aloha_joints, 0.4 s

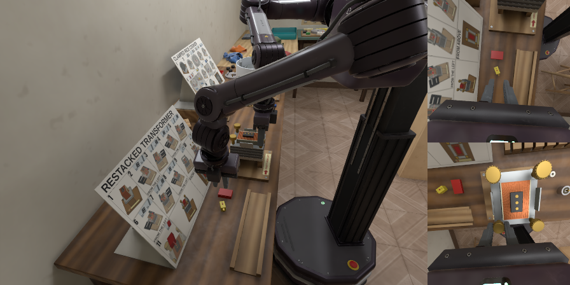R joints 95 -4 -109 93 -71 4 23, 373 85 151, 0 0 -100, -27 -96 0, 24. L joints 104 46 -131 84 -54 27 -156, 520 278 142, -7 -25 -96, -96 27 0, 20. Torso joints 790. Base. Camera 514 775 629, 3 -82 -57, -100 0 -6
[1.822, 0.805, -2.290, 1.465, -0.941, 0.467, -2.721, 0.18, 1.658, -0.064, -1.900, 1.627, -1.231, 0.065, 0.393, 0.21, 0.790, 0.000, 0.000, 0.000]

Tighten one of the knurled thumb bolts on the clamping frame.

[1.822, 0.804, -2.290, 1.464, -0.941, 0.468, -2.720, 0.18, 1.669, -0.066, -1.910, 1.631, -1.219, 0.076, 1.236, 0.00, 0.790, 0.000, 0.000, 0.000]
